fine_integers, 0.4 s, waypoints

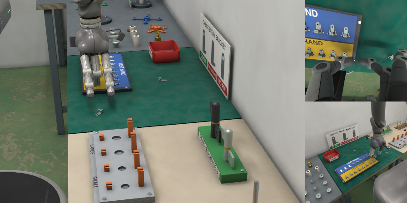R 441 -122 822, 0 -5 -100, 18 -98 4, 9, tips 0 -17 158, 30 118 163, 0 15 160, -30 124 157. Camera 521 -1571 1446, 6 90 -43, 100 -8 -2
44079,-12193,82211,30844,2730,-23,858,0,-1689,15819,3034,11817,16266,0,1500,16047,-3034,12432,15692

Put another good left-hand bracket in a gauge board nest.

45506,-22483,81552,29907,-7946,-258,894,0,-1672,15823,3034,12535,15558,0,1440,16047,-3034,12452,15749
